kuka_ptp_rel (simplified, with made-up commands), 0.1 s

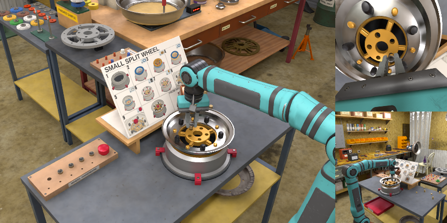R joints -17 -11 108 0 82 37, 528 142 115, 0 0 -100, 34 94 0, 18. Base. Camera -378 736 986, 70 -38 -60, -46 -89 2

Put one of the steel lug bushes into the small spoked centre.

PTP_REL {A1 0.00, A2 -0.02, A3 0.23, A4 0.00, A5 -0.21, A6 0.00}
GRIP(12.0)
